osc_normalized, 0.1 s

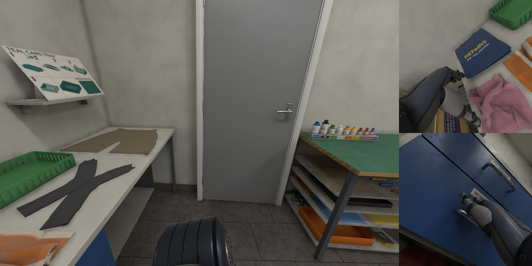R 403 -125 53, 92 -1 -40, 40 0 92, 0, tips 64 96 80, 23 80 105, 5 84 112, -14 78 105, -32 71 91. L 583 22 565, 0 0 -100, -100 0 0, 96, tips 15 12 123, 21 -106 124, 4 -106 125, -13 -107 122, -28 -104 102. Base. Head -86 20. Camera 56 -93 835, 7 -94 -34, -100 -7 0

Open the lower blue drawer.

[0.000, 0.000, -0.016, 0.000, 0.002, 0.006, 1.00, 0.000, 0.000, 0.000, 0.000, 0.000, 0.000, 0.000, 0.000, 0.000, 0.000, 0.000, 0.000, 0.000, -0.006, 0.000, 0.000, 0.000, 0.000, 0.000, 0.000, 0.000, -1.00, 0.000, 0.000, 0.000, 0.000, 0.000, 0.000, 0.000, 0.000, 0.000, 0.000, 0.000, 0.000, 0.000, 0.000, 0.000, 0.000, 0.000, 0.000, 0.000, 0.000]
